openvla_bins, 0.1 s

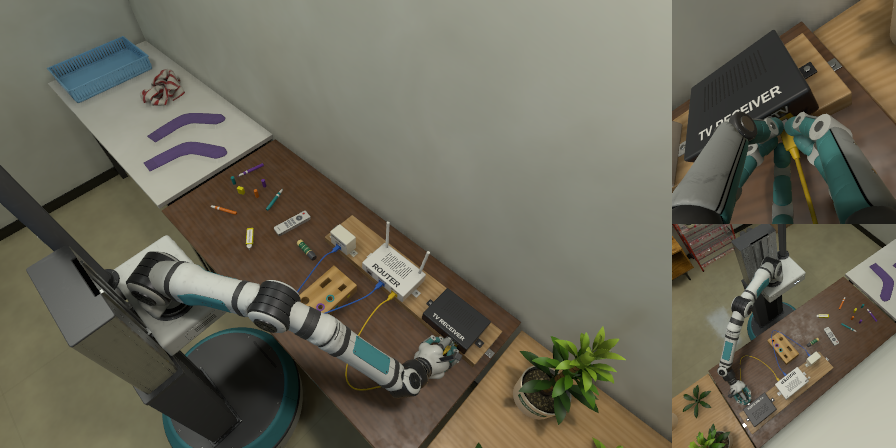R 342 378 1231, 66 -14 74, -29 86 42, 17, tips 0 -15 147, 14 -4 147, 12 13 148, -12 13 148, -14 -5 147. Base. Camera 2049, -5 -60 -80

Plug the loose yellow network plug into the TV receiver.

128 127 128 131 131 126 34 128 128 128 128 128 128 128 128 128 129 127 128 128 128 128 128 128 128
